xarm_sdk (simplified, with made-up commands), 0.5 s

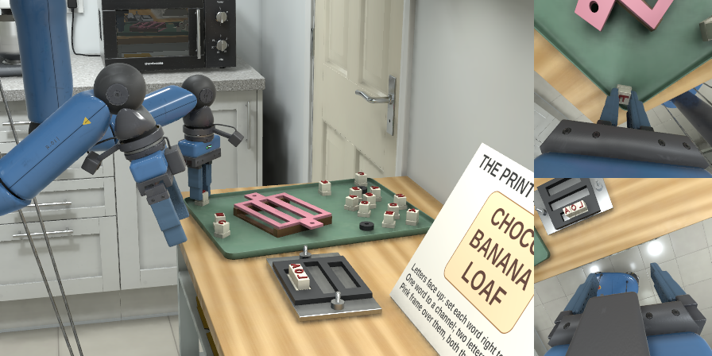R 404 -159 176, 34 6 -94, 17 -99 0, 94. L 328 412 31, 0 0 -100, -43 -91 0, 19. Base. Camera 689 -1404 661, -11 95 -31, 99 12 0
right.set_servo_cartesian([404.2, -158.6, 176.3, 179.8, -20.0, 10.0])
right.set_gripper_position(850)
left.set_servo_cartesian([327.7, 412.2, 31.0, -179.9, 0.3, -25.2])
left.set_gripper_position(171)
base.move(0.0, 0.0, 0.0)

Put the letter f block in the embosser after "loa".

right.set_servo_cartesian([404.3, -158.6, 176.3, 179.8, -20.0, 10.0])
left.set_servo_cartesian([327.8, 411.8, 59.4, -179.9, 0.3, -25.2])
left.set_gripper_position(0)
base.move(-0.1, 0.0, 0.0)
